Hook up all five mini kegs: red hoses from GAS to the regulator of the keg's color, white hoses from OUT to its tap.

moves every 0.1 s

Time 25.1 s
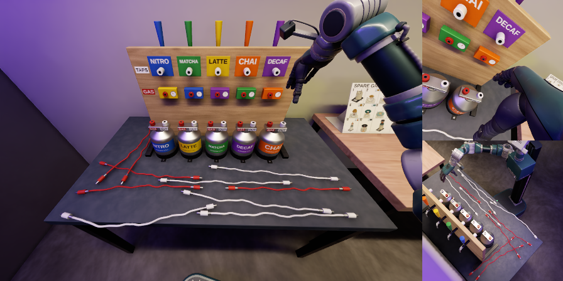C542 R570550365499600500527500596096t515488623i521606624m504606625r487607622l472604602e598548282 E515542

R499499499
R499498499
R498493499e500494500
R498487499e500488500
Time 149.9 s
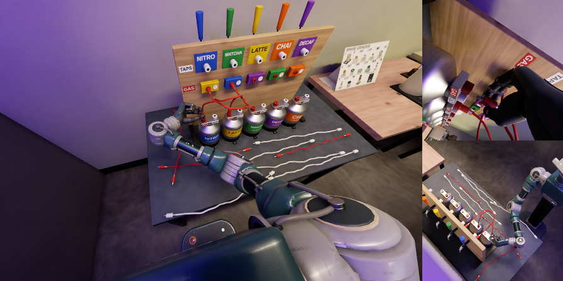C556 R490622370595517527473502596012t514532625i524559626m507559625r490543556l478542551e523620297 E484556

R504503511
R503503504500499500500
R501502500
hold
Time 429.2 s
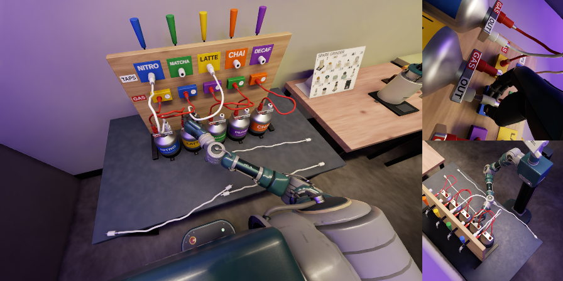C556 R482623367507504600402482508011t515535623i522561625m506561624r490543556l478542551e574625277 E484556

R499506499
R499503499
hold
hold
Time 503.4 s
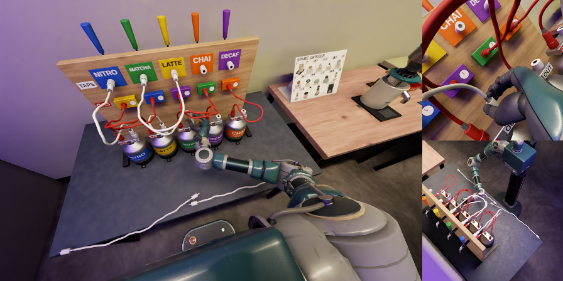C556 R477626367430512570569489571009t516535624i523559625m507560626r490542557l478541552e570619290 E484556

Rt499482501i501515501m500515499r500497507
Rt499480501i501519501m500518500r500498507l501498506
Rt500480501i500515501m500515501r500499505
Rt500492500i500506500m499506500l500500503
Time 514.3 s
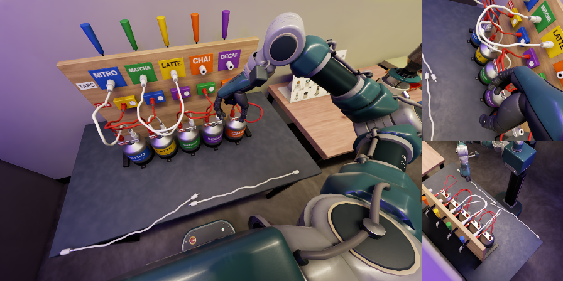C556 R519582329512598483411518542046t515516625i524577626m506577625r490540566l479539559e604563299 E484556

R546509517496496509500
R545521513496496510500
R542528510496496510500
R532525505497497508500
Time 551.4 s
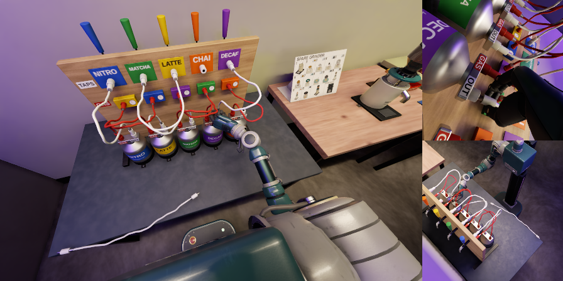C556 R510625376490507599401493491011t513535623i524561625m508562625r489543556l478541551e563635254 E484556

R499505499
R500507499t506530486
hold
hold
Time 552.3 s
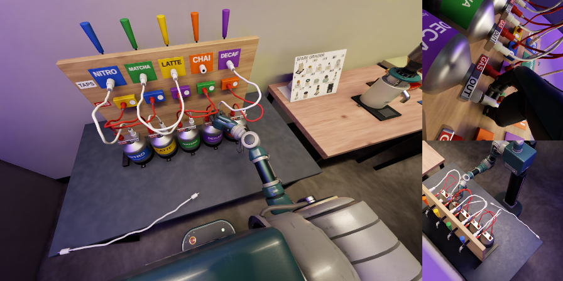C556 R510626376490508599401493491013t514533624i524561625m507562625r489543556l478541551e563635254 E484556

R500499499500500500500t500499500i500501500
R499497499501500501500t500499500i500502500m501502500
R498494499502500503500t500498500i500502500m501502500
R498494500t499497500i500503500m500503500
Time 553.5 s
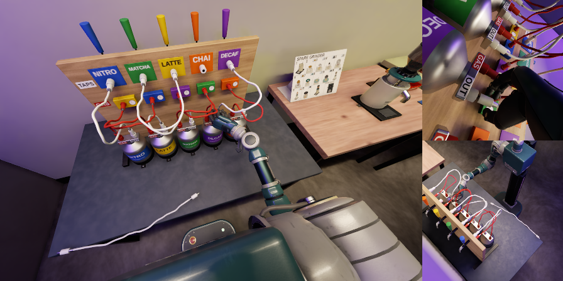C556 R510624375490501600401490490023t514528624i524566625m507566625r490541564l478539558e562635253 E484556

R500500496506500501500l500500502
Rr500500502
R499499499501500500500r500499501l501500501
hold
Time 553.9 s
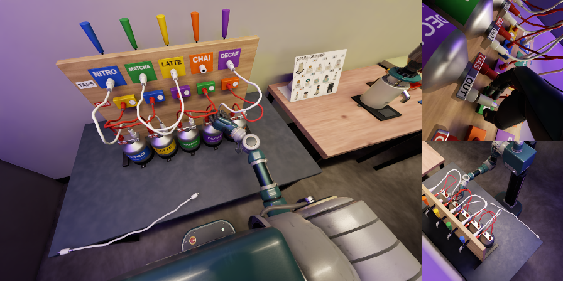C556 R510624374490497599401490490023t514528624i524566625m507566625r490540566l478539559e560636251 E484556

hold
Rt501502500i500498500m500497500
Rt501504500i500496500m500495500
Ri500496500m500495500
Rt500503500i500496500m500495500
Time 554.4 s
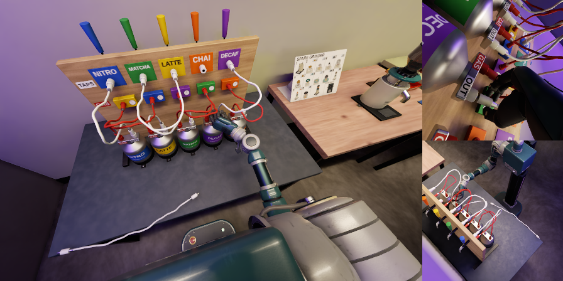C556 R510624374490497599401490490016t515531624i524562625m507561625r490540566l479539559e560636251 E484556

Rt500498500i500496500m500496500
Rt500499500i500498500m500499500
Rt501515496i499494498m499494497r500500499l500500499
Rt503530488i498487494m499488493r500500497l500500497
Rt505539481i497482492m499483490l501500497
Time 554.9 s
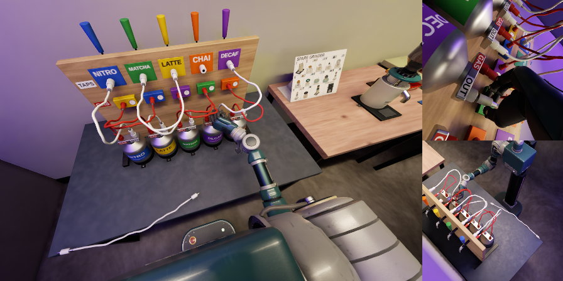C556 R510624375490497599401490490011t515533624i524559625m506558624r490540565l478539558e560636251 E484556

Rm499483491r500500497
Rr500500497l501501497
Rt504535483m495484492
Rt504533485i496484494m495485493r500500497
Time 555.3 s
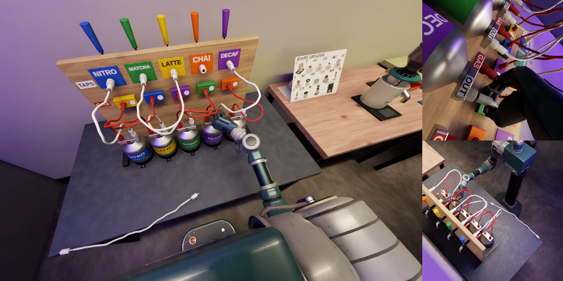C556 R510624375490497599401490490009t515534624i525559625m509557624r490540561l479540555e560636251 E484556

Rt503530487i496485495m497486494r500501497l500500498
Rt504528488i496486495
Rt504527489m500487494r500501498l500501498
Rt503525491i498487496m499488495r500501498
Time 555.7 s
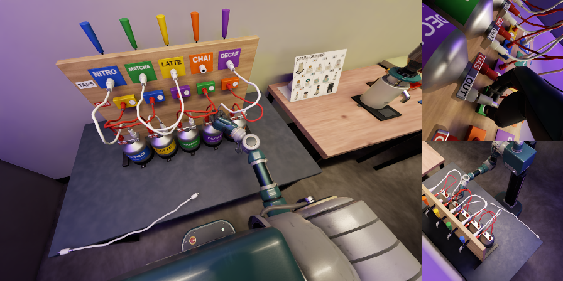C556 R510624374490497599401490490010t514533624i523559625m507557625r490541558l479540553e560636251 E484556

R500499501496500500500t505534485i498482493m498483492
R500498503490500500500t506539480i497479491m499481490r500501499l500501499
R501501504489500500500t506541479m499480489r500501499
R502506502494500500500
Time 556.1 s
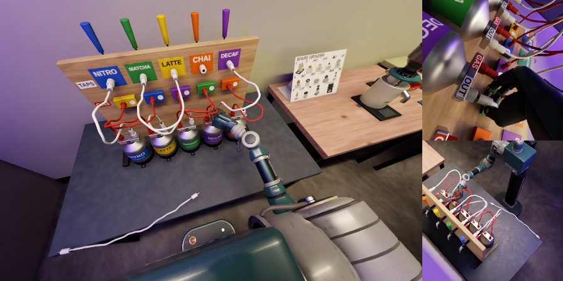C556 R510624376490506599401489491009t514533624i526558625m504557625r490542557l478541551e566634255 E484556

R503511500m500480489r499501499
R504515500
R504515500
hold
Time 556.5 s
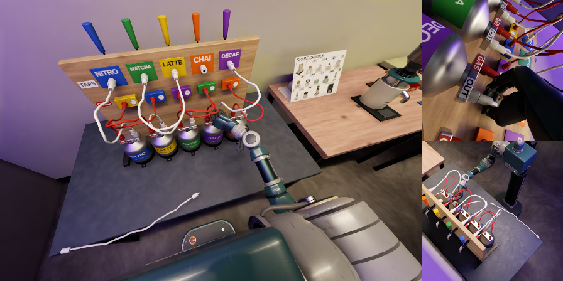C556 R511626376489508599401488491009t514534624i527559625m507557626r489543556l478542551e566634256 E484556

hold
Rt507541478i492479491m498478488
hold
Ri495477490
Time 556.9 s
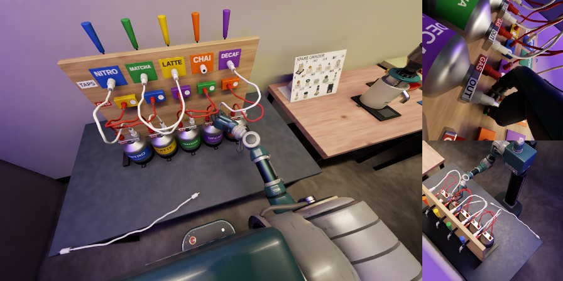C556 R511627376489509599401488490009t511535624i517561626m505558626r489543556l478542551e566634255 E484556

R502507500499501499500
R502507500
hold
hold
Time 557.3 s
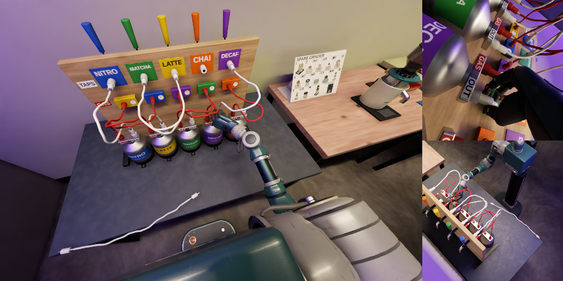C556 R511626377490508599401487491008t513535624i530559626m505558626r489543556l478542551e566634256 E484556

hold
hold
R501503500
R499496499
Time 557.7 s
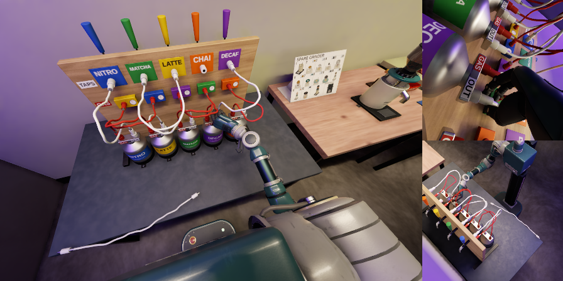C556 R511626376490509599401487491008t514535624i530559626m505558626r489543556l478542551e566634255 E484556

R499496499
R499497499
hold
hold
Rt505537481i490481492m499481489r500500501
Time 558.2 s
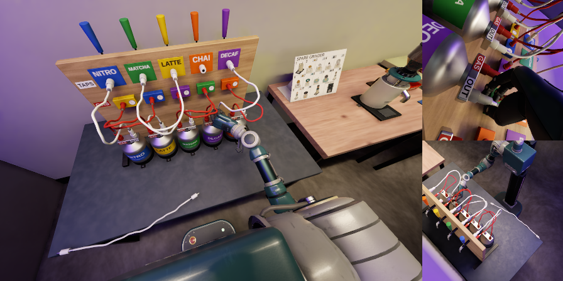C556 R510625376490510599401488491008t515534624i530558626m506557626r489543556l478542551e566634255 E484556

Rt502517493i492495497m500496495r501498503l501498502
Rt500492500i494512500m500514499r501498505l500499504
R499497499t500482500i498516499m500515499r500498508l501498505
Rt500479500i500518499m500520500l500499504
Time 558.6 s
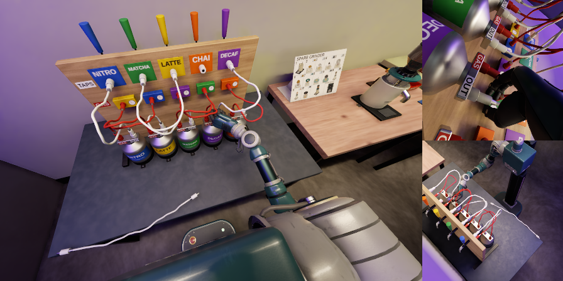C556 R510625376490509599401489492024t515529624i524568625m506567625r490540561l478540555e566634255 E484556

Rt500485500i500510499m500511500l500500502
Rt500495500i499503500m500505500r500500502l500500502
hold
Rt500501501l501499502
Rl500500502
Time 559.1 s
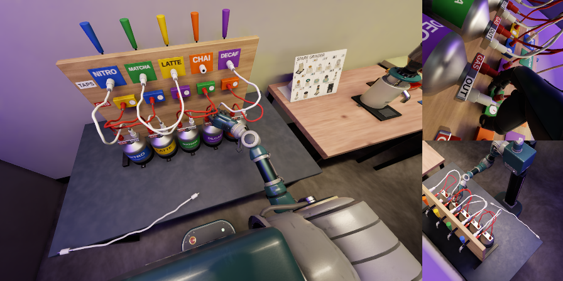C556 R510625376490510599401489491047t515515624i523577625m507578625r490540566l478539558e566634255 E484556

Rt500501500l500500501e514495505
Re531486511
R500499499e540479516
Re539476518
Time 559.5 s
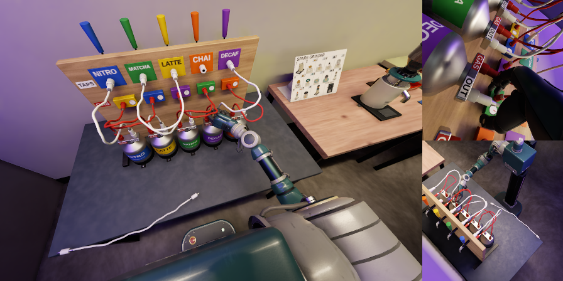C556 R510625376490510599401489492046t515516624i523577625m507578625r490540566l478539559e577628259 E484556

Re536474520
Re530474519
Re522479516
hold
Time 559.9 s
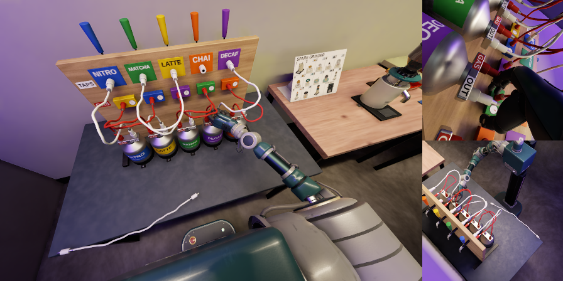C556 R510625376491510599401489492046t515516624i523577625m507578625r490540566l478539559e589619266 E484556

hold
Re508492506
hold
hold
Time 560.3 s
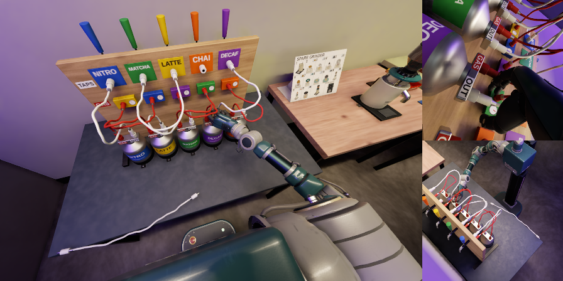C556 R510625376490510599401489492046t515516624i523577625m507578625r490540566l478539559e591617267 E484556

hold
R498499498
hold
hold
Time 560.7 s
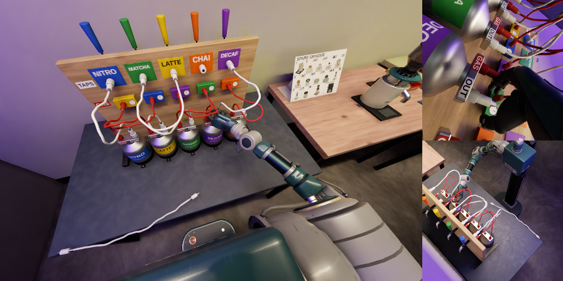C556 R510625376490510599401489492046t515516624i523577625m507578625r490540566l478539559e590618267 E484556

hold
hold
R499499499500499500500
hold
hold
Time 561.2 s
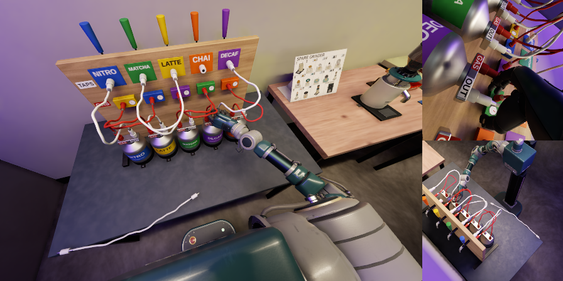C556 R510625376490510599401489491046t515516624i523577625m507578625r490540566l478539559e591616268 E484556

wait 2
R499499498
R499499496
R500499490e505499495
R500498481e508499488
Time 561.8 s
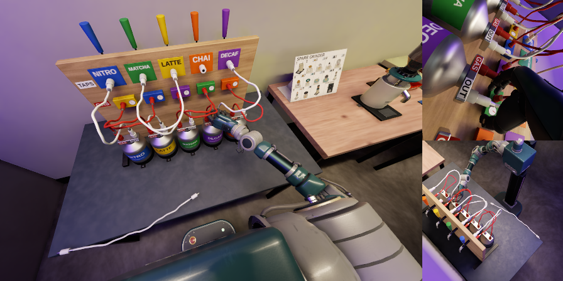C556 R510625374489510599401489491046t515516624i523577625m507578625r490540566l478539559e592616267 E484556

R500497471499501500500e509498480
R499497463496502501500
R496498453491504502500
R492498447485506504500
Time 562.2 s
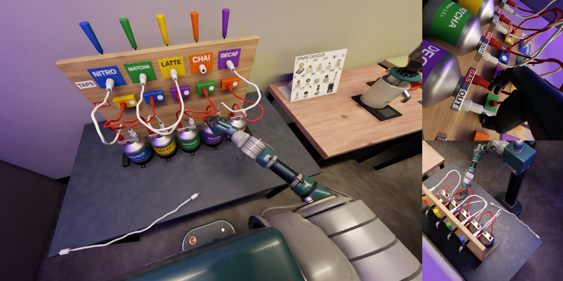C556 R509625361491516598401488493046t515516624i523577625m507578625r490540566l478539559e595616257 E484556

R488500454480507506500
R483505461477508506500
R480509462475510506500
R478512461474511507500
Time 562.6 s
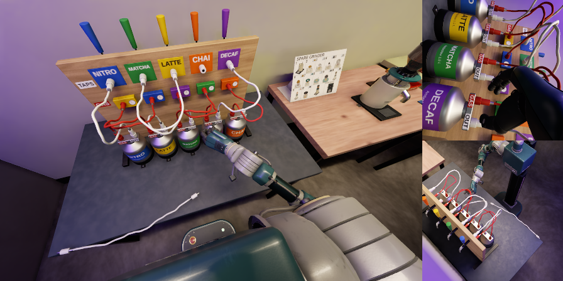C556 R503628343500547588403479511046t515516624i523577625m507578625r490540566l478539559e590621249 E484556

R478516462475511507500
R479520464477512507500
R479527466477514507500
R479532468477515507500
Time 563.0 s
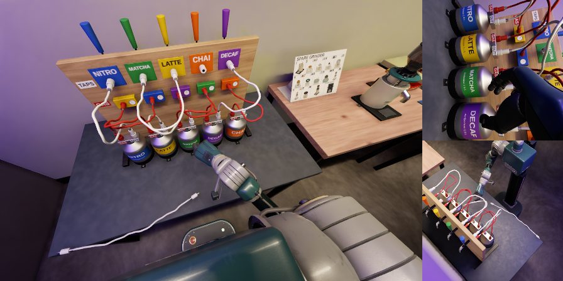C556 R494638326507576565410477538046t515516624i523577625m507578625r490540566l478539559e572631237 E484556

R480536469478516506500e459510469
R482538470480517505500e474505481
R483536470482517505500e487502491
R484532468484517505500e493501495
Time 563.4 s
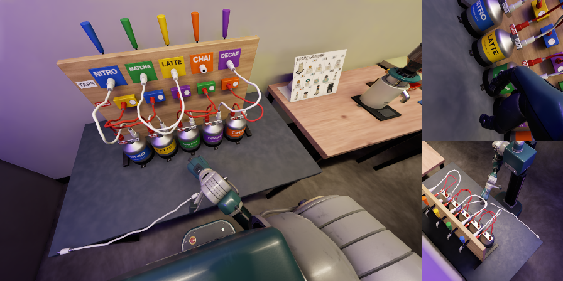C556 R487655312513592536425485565046t515516624i523577625m507578625r490540566l478539559e559634228 E484556

R485525464486516504500e496500495
R486519461488514503500e500500497
R489513464491510503500e505499500
R492511470495506502500e505498496
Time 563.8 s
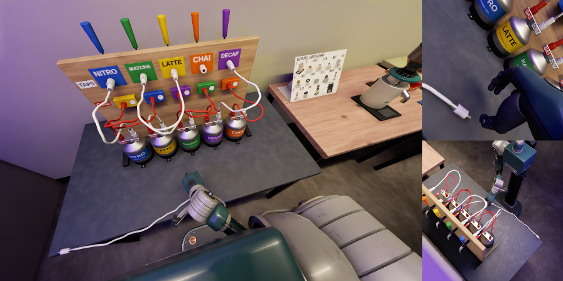C556 R481664296513598517441494581046t515516624i523577625m507578625r490540566l478539559e559634227 E484556

R494511479497503501500e502497492
R495511488
R497507496
R499503499
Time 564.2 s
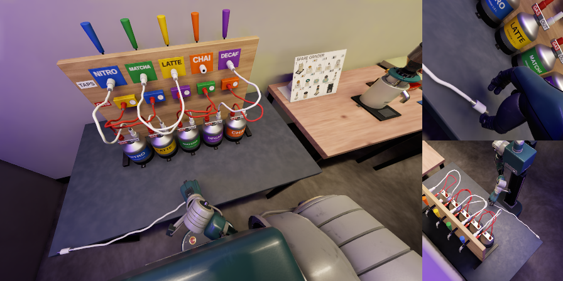C556 R479668290512598514443496582046t515516624i523577625m507578625r490540566l478539559e559633224 E484556

hold
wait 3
R499500500
R499500501
hold
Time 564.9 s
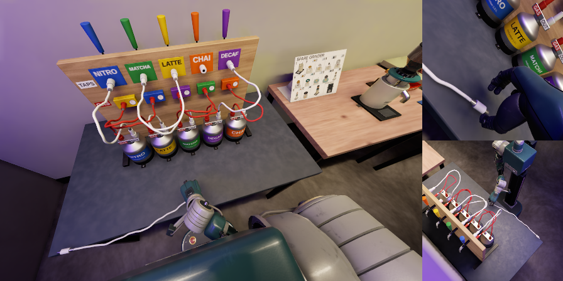C556 R479669290512598514443496582046t515516624i523577625m507578625r490540566l478539559e560633224 E484556

hold
hold
R500507500500501499500t500505500i500495500m500495500
R500514500t500511500i500489500m500489500
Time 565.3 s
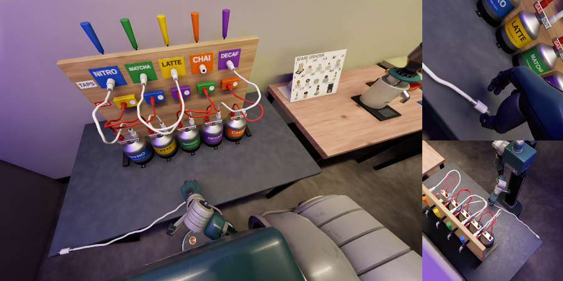C556 R479671290513598513444496583041t515518624i523575625m507575625r490540566l478539559e559633224 E484556

R500516500500501499500t500511500i500489500m500489500
R500514500t500509498i500496499m499497499
R500512500501501500500t500499500i500499500m500499500
R500509500t500499500i500499500m500499500
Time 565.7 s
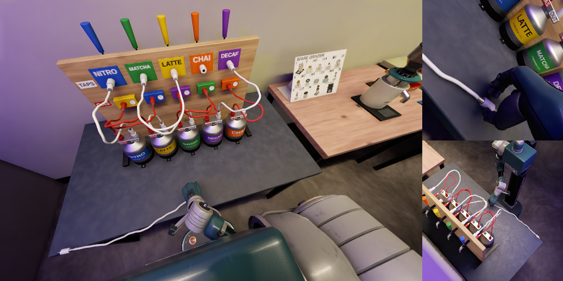C556 R480676290514598514445496583026t515527624i523568625m506569625r490540566l478539559e559633224 E484556

R499507499t501514497i499492499m500491498r500501498l501500499
R499506499t500500501i500499500m500499500r500500501l501500500
Rt500504500i500498500m500498500r500500501
R500502500t500505499i500497500m500497500r500500497l500500498
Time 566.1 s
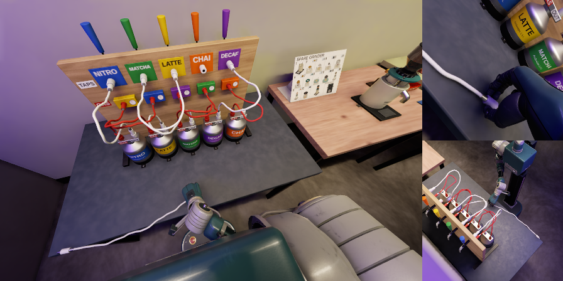C556 R479678290513598514445495583016t515533623i523564625m506565624r490540566l479539559e559633224 E484556

Rt500504499i500497500m500497500r500500497
Rt500502499i500498499r500500497l501500497
Rt501506499i500496499m500496499r500500497l501501498
Rt502518494i499490497m499490496l500501498
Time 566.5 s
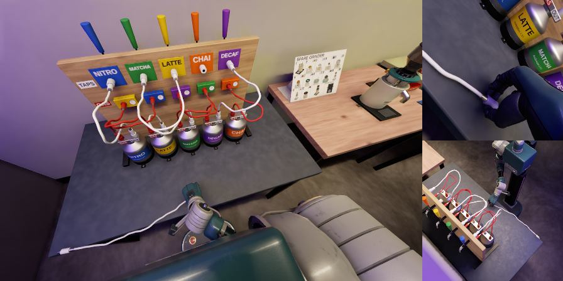C556 R479678290513598514445495583014t515534623i523563625m507563625r490540562l479540556e560633224 E484556

Rt504531486i498483494m499484493r500500497l500500498
Rt505535482i497481493m499483492r500500497l500500498
Ri497481493m499482492l500501498
Rt504534482r500501498l500501498
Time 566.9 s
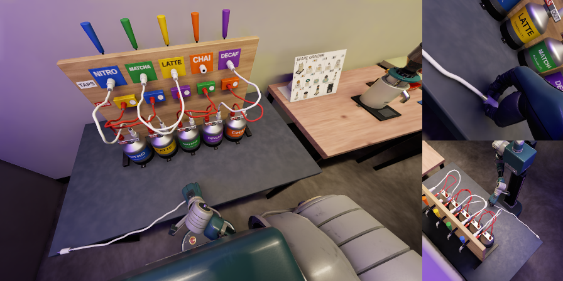C556 R479678290513598514445495583011t516535623i523562625m507562624r490540559l479540553e560633224 E484556

Ri498480492m498482491r500501498l500501498
hold
hold
Rr499501499l500501499
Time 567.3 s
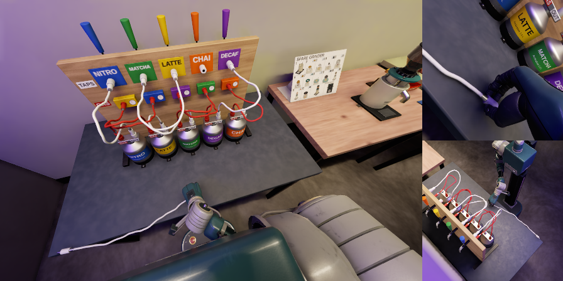C556 R479678290513598515445495583011t515535623i524561625m504561624r490541557l478541551e560633224 E484556

hold
hold
R499497499r500502499
R499491499
R499483500
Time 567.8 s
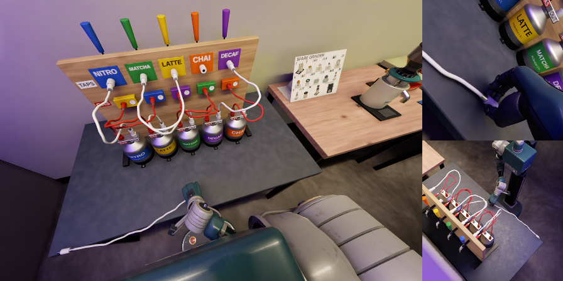C556 R480675290513598514445496583011t515535623i524561625m504561624r490543556l478542551e559633223 E484556

R500478500499499500500
R500471502499497500500
R499467505500495499500
R498468510499492499500e499506522
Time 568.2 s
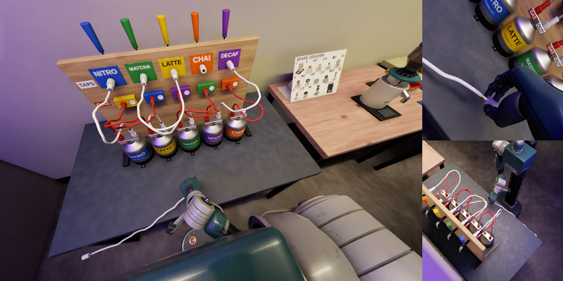C556 R479662291513598514440496580011t515535623i524561625m504561624r490543556l478542551e558634225 E484556

R498471515499489500500
R500476524498486500500
R501478530498483500500
R505474531498480500500
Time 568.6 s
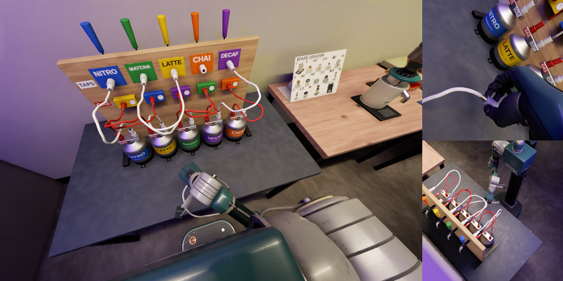C556 R480651302510598514423498564011t515535623i524561625m504561624r490543556l478542551e560636242 E484556

R508468527497478500500
R512461521497476500500
R514456517498475500500
R515453513498476500500
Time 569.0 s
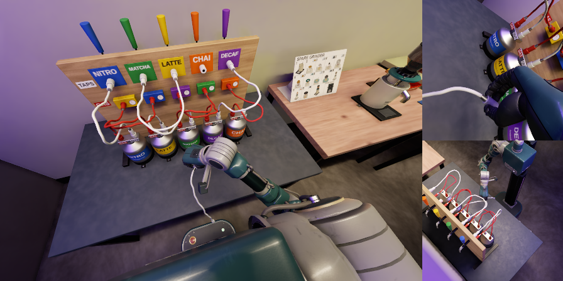C556 R485634312505599514405500533011t515535623i524561625m504561624r490543556l478542551e566632266 E484556

R515451512497478500500t503534483m502483492
R515450511497480500500
R516450511498481500500e512467551
R516451512498483500500t503533483i496482492m497485493e522456550
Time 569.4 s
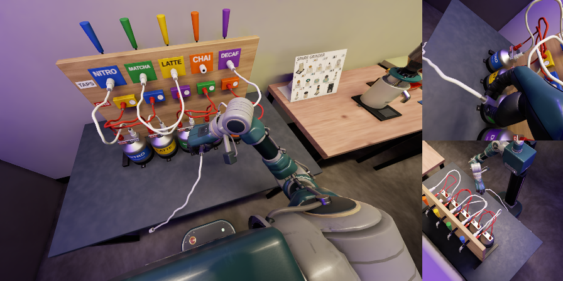C556 R493612317501599513400501502011t515535623i525560625m509561624r490543556l478542551e570620288 E484556

R516451514498485500500t503532484i496483493m497486493e523451545
R515452516499487500500t503531485e518453537
R514453517499488500500i497483493e517454530
R513456521499490500500e510459525
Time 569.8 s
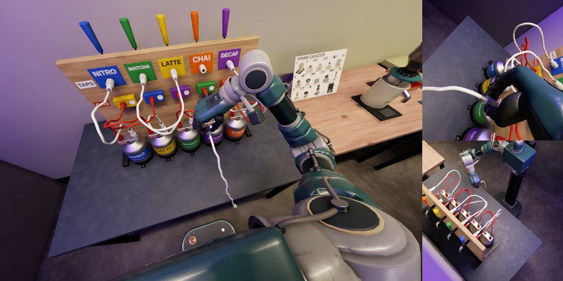C556 R499591324499599512401501483011t515535623i524560625m508562624r490543556l478542551e579600305 E484556

R512461526500491500500t504531485e507462520
R509470530500493500500e502470516
R506479534500495500500e500475513
R502489540501496500500e497479512
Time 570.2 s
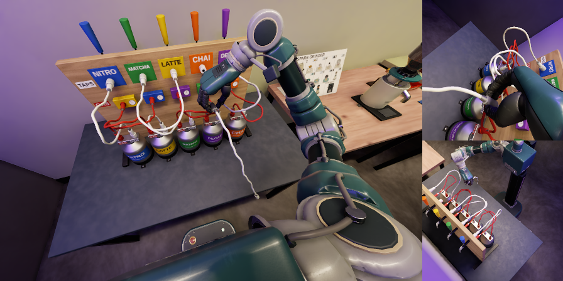C556 R503579339497599512404500473011t515535623i524560625m508562624r490543556l478542551e580586313 E484556

R499496546501497500500e490486512
R495502549501498500500
R493506550502499500500
R491508548503499500500t505531485m497485493
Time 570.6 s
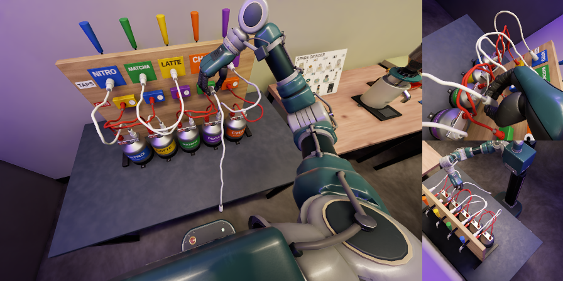C556 R502581361496599513405500470011t515535623i524560625m508562624r490543556l478542551e573581318 E484556

R490507546
R490505542502501500500
R490503537
R491502530t506532485m499484493
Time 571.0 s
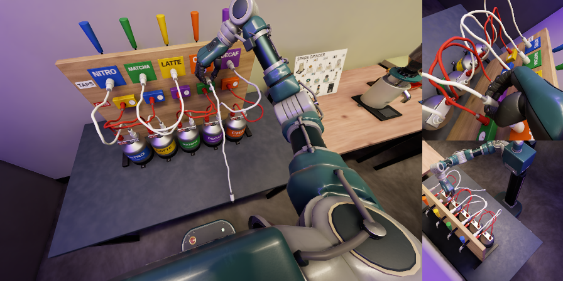C556 R498583379496599515405500470011t515535623i524561625m506562624r490543556l478542551e562576324 E484556

R492501524
R494500518
R495499513
R497499506501501500500
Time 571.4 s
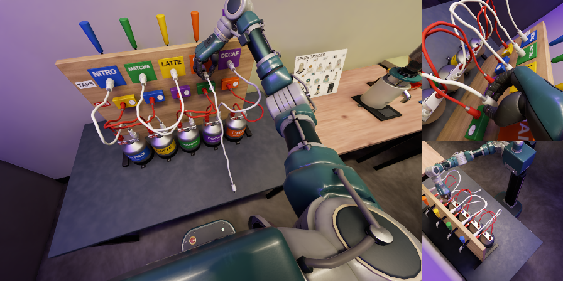C556 R496583387496599515404500471011t516534623i524561625m506561624r490543556l478542551e555571327 E484556

R498499501
Rt505531485m499486494
hold
hold
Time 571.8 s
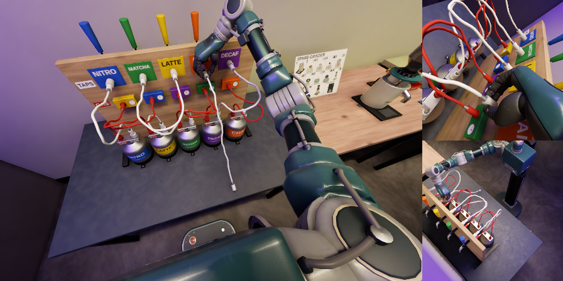C556 R496583387496599516404500471011t516534623i524561625m507561624r490543556l478542551e555571327 E484556

hold
R499499497
R499499496
hold
hold
